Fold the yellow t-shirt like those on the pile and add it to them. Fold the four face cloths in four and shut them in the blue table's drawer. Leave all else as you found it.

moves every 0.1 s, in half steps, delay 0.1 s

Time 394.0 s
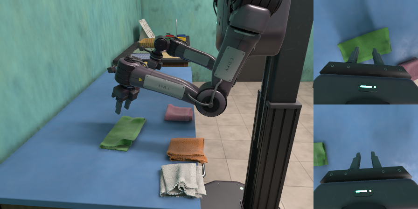C524 R483599557464593509524500597032e580574516 L460600474471591529564496577042e538569418

L519466616511540508500e447476504
L530468616510544506500e445470503
L539476611507546505500e440466504
L545484601506548506500e440462504
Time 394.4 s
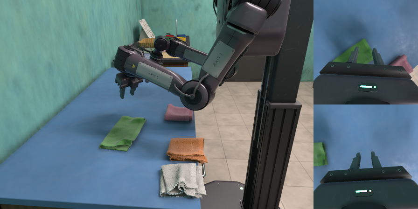C524 R483599557464593509524500597032e580573516 L465593500478587543584495553042e526562420

L550496585503548505500e442458503
R502498499 L551506567499546503500e442452503
L548518549495544503500e442448503
L541530528492540502500e445448501
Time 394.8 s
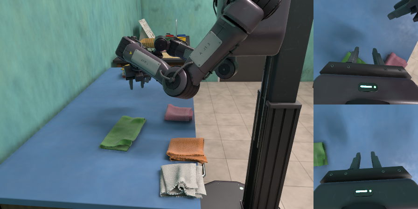C524 R483599557464593509524500597032e580573516 L475594517491587549598498521042e513552421

L529538507489536501500e450446501
L515542489488532502500e454444500
L503542473487528501500e458442498
L492540461487522501500e463444500
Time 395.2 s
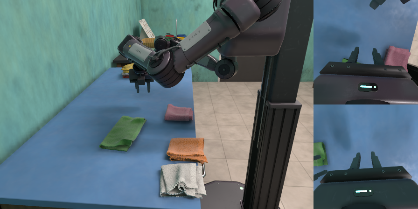C524 R483599557464593509524500597032e580574516 L480603519502591541600501495042e503541420

L480536452487518501500e469448499
L471530448488516502500e474452499
L468524447488512502500e478456501
L469518449488508502500e482460501
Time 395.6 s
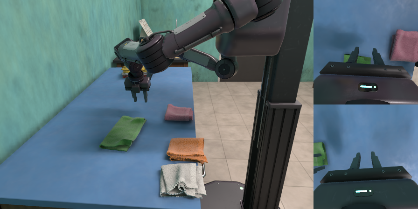C524 R483599557464593509524500597032e580574516 L474611508506595531598500481042e497530419

L470512455490506503500e486464499
L472506463494504501500e489474501
L481504470496502500500e494484501
L488502479496502500500e497490504
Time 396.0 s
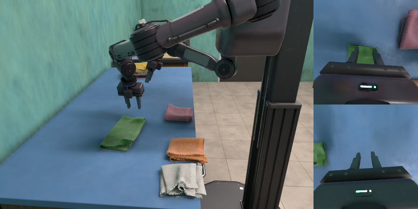C524 R483599557464593509524500597032e580574516 L468613499506597525597500477042e495524419

Le499496507
hold
hold
hold
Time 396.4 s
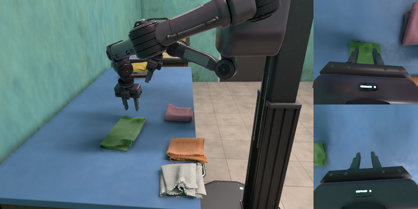C524 R483599557464593509524500597032e580574516 L467614498506597523597500476042e495524419

L502510499501500502504
L502520499
L503528498500502500500
L504532500
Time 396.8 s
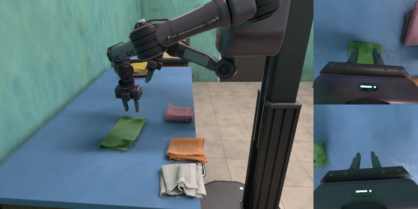C524 R483599557464593509524500597032e580574516 L467617498506597524597500476045e495525420

L503530501
L503524501501502502500
L503512498
L503502498
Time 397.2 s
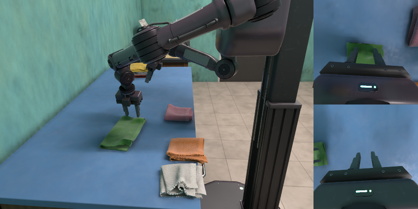C524 R483599557464593509524500597032e580574516 L467623498506597523597500475046e497528422

hold
hold
L502504499
L501512497
L502518499
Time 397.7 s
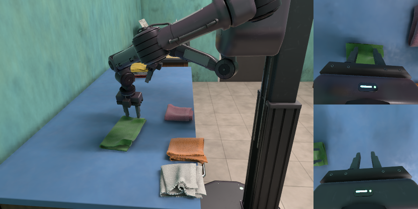C524 R483599557464593509524500597032e580574516 L467624498506597524597500475046e497529422

L502518499
hold
L503500496
hold
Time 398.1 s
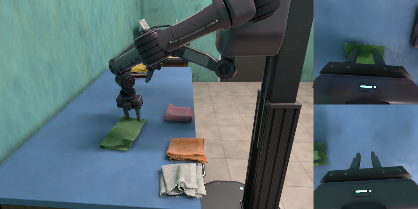C524 R483599557464593509524500597032e580574516 L467627498506597524597500475046e498530423

L501502497
L501504497
hold
hold
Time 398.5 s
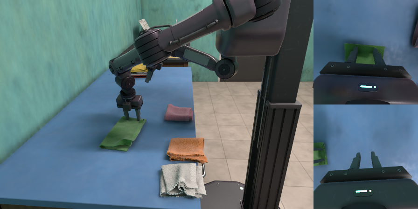C524 R483599557464593509524500597032e580574516 L467627498506597524597500475046e498530423

hold
L502502499500500500490
L502504499500500500490
L503504496500500500490
hold
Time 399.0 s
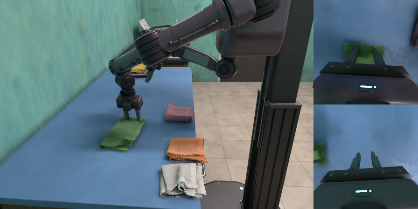C524 R483599557464593509524500597032e580574516 L467628498506597524597500475046e498530424

L501504497
L502506499500500500503
L502506499500500500495
L503504498499500503490
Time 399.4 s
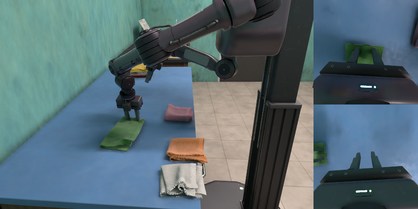C524 R483599557464593509524500597032e580574516 L467628498506597524597500475039e498530424

L503504498499500503490
L503506498500500500500
L501506497500500500503
hold
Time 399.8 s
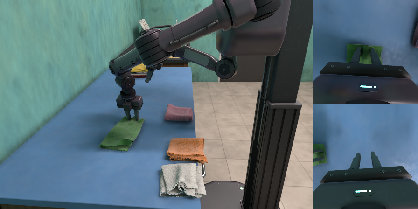C524 R483599557464593509524500597032e580574516 L467628498506597524597500475029e498530424

L503504496500500500495
hold
L503506496500500500490
L503506496500500500490
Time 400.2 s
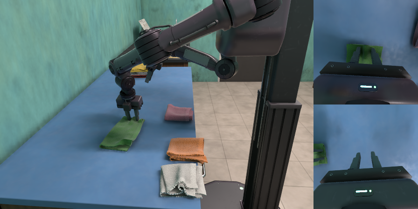C524 R483599557464593509524500597032e580574516 L467628498506597524597500475027e498530424

hold
L501506497498500501504
L503506498498500501496
L503506498
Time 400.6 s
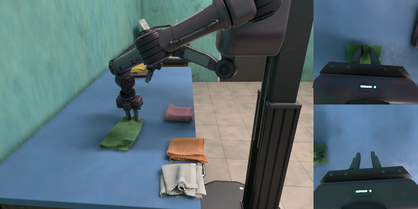C524 R483599557464593509524500597032e580574516 L467628498506597523597500475026e498530424

hold
hold
hold
hold
L503504496500500500490
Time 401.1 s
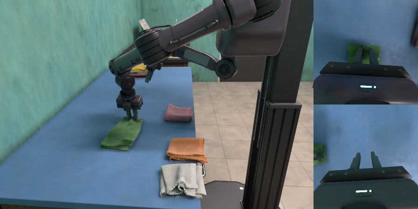C524 R483599557464593509524500597032e580574516 L467628498506597523597500475019e498530424

L503504496500500500490
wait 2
L503506498501500502494
L503506498501500502494
L501506497500500500494
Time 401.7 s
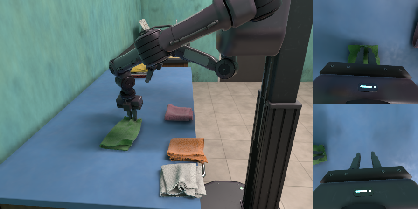C524 R483599557464593509524500597032e580574516 L467628498506597524597501475011e498530423

hold
hold
hold
L503504496
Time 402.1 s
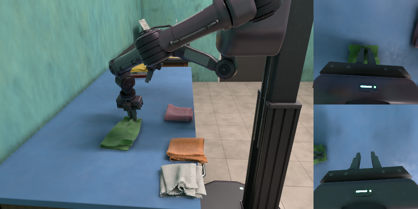C524 R483599557464593509524500597032e580574516 L467628498506597524597500475009e498530424

hold
L501506497
hold
hold
hold
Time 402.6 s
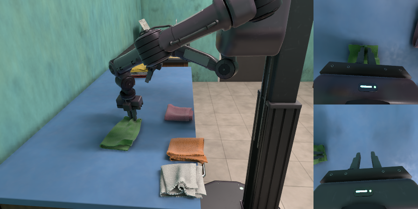C524 R483599557464593509524500597032e580574516 L467628498506597524597500475009e498530424

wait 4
L501494493504500500500
L500490488508498498500
L498484485512498498500
L497478483514500497500
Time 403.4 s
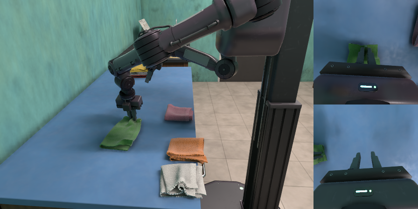C524 R483599557464593509524500597032e580574516 L467626497507596528597500475009e497530418

L498474480514500497500
L498470480516498496500
L498470480518498495500
L497470479519500494500
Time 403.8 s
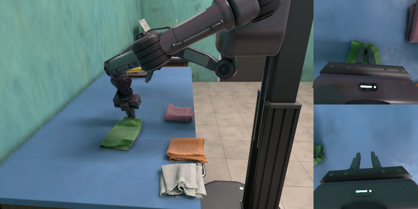C524 R483599557464593509524500597032e580574516 L466621493509592538597501476009e497530407

L496468477520500495500
L495468475520498495500
L496468472522498495500
L496466472524500494500
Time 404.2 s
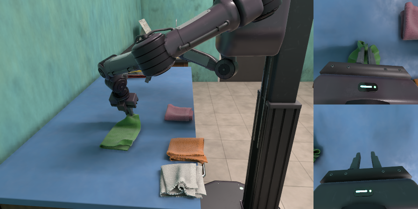C524 R483599557464593509524500597032e580574516 L464614488512585552597501477009e500530395

L495468471526500493500
L496470468526500493500
L494474464527500494500
L493478463527500494500
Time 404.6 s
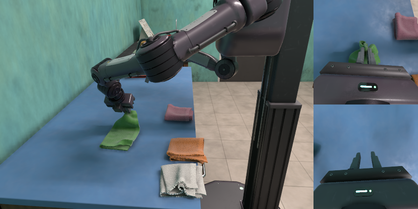C524 R483599556464593509524500597032e580574516 L463607481516573567597500477009e504530385

L492484461526500493500
L492488461522500495500
L493496463520500495500
L493502463516500496500
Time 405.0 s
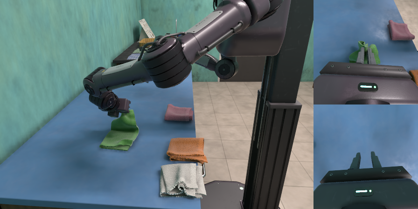C524 R483599556464593509524500597032e580574516 L461604473519558579597500477009e507531380

L494510469514500497500
L496514477514500497500
L499520487511500496500
L501522493510500497500
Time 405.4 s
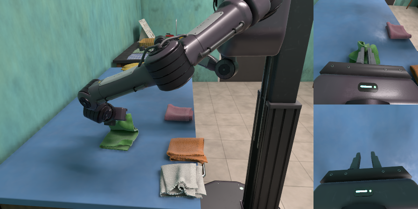C524 R483599556464593509524500597032e580574516 L459607466520548585597500477009e507533381

L503522496508500498500
L502518499508498498500
L503510501
hold
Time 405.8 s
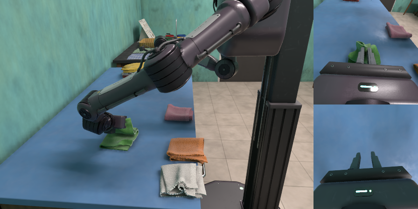C524 R483599556464593509524500597032e580574516 L459612466521543588597500477009e507536385

hold
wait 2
L503500501
hold
L504498503
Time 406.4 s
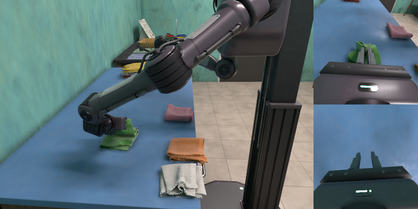C524 R483599556464593509524500597032e580574516 L459612466521543588597500477009e507536385

hold
hold
hold
L499498489
L498498480500500500515
